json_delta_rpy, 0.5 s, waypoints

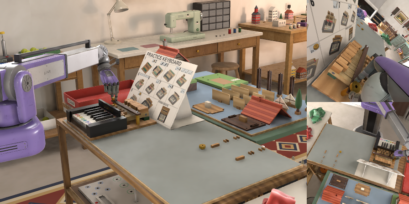R 597 478 93, -1 0 -100, 5 -100 0, 5, tips 15 29 122, 17 65 123, 7 32 70, -8 29 64, -17 31 56. Base. Camera -86 -1384 714, 41 86 -31, 90 -44 -4

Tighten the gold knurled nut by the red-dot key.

{"arm": {"position": {"x": 0.0, "y": 0.3, "z": 0.5}, "rotation": {"roll": -0.1, "pitch": 0.1, "yaw": 0.1}, "grip": 0.17, "thumb": {"thumb_x": 0.7, "thumb_y": -5.9, "thumb_z": -0.6}, "index": {"index_x": -1.2, "index_y": 8.4, "index_z": 0.2}, "middle": {"middle_x": 0.0, "middle_y": 1.5, "middle_z": 11.0}, "ring": {"ring_x": -0.1, "ring_y": 0.6, "ring_z": 5.7}, "little": {"little_x": 0.3, "little_y": 0.4, "little_z": 10.7}}, "base": {"forward": 0.0, "left": -0.1, "turn_left": 0.0}}
